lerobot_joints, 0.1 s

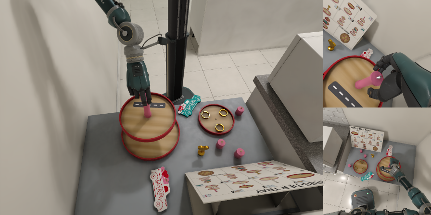R joints 38 103 -72 117 42 -32 68, 389 -468 1067, 0 0 -100, 94 -33 0, 45, tips 15 17 125, 24 76 125, 6 76 125, -10 41 66, -22 39 60. Torso joints 893. Base. Camera 791 -610 1579, -51 27 -81, 50 87 -3
{"j1.pos": 38.0, "j2.pos": 103.5, "j3.pos": -71.7, "j4.pos": 116.9, "j5.pos": 42.0, "j6.pos": -32.3, "j7.pos": 67.9, "grip.pos": 46, "thumb_x.pos": 15.4, "thumb_y.pos": 16.8, "thumb_z.pos": 124.6, "index_x.pos": 23.8, "index_y.pos": 76.5, "index_z.pos": 125.5, "middle_x.pos": 6.4, "middle_y.pos": 76.5, "middle_z.pos": 125.4, "ring_x.pos": -9.9, "ring_y.pos": 40.6, "ring_z.pos": 65.8, "little_x.pos": -21.5, "little_y.pos": 38.9, "little_z.pos": 59.7, "t1.pos": 893.2, "forward.pos": 0.0, "left.pos": 0.0, "turn_left.pos": 0.0}

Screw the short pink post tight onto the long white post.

{"j1.pos": 33.0, "j2.pos": 104.8, "j3.pos": -68.4, "j4.pos": 113.8, "j5.pos": 52.1, "j6.pos": -22.2, "j7.pos": 50.9, "grip.pos": 47, "thumb_x.pos": 15.4, "thumb_y.pos": 16.7, "thumb_z.pos": 124.6, "index_x.pos": 23.9, "index_y.pos": 76.8, "index_z.pos": 125.5, "middle_x.pos": 6.4, "middle_y.pos": 76.9, "middle_z.pos": 125.6, "ring_x.pos": -10.0, "ring_y.pos": 40.6, "ring_z.pos": 65.7, "little_x.pos": -21.3, "little_y.pos": 38.9, "little_z.pos": 59.8, "t1.pos": 893.2, "forward.pos": 0.0, "left.pos": 0.0, "turn_left.pos": 0.0}
